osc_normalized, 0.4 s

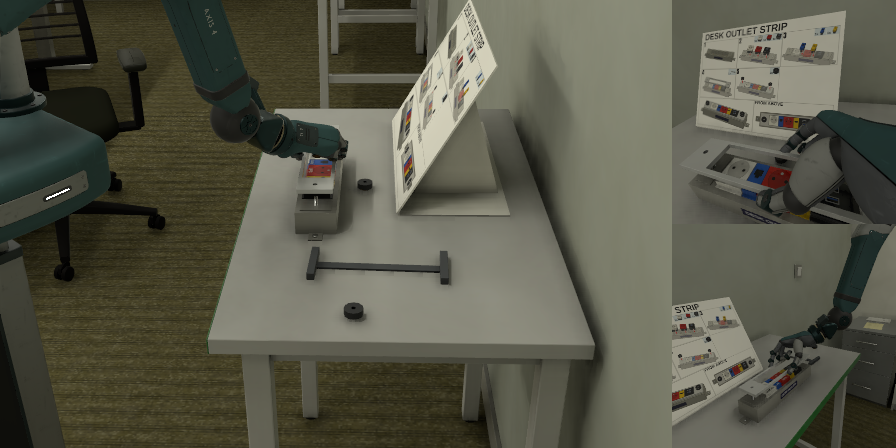R 93 627 932, -46 55 -69, 76 64 1, 36, tips 15 11 124, 15 79 125, 6 45 63. Base. Camera 1036 -334 1536, -60 64 -48, 73 68 -2

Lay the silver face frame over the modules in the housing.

[0.011, -0.005, -0.038, -0.021, -0.005, 0.000, 0.56, 0.000, 0.000, 0.000, 0.000, 0.000, 0.000, 0.000, 0.000, 0.000, 0.000, 0.000, 0.000]
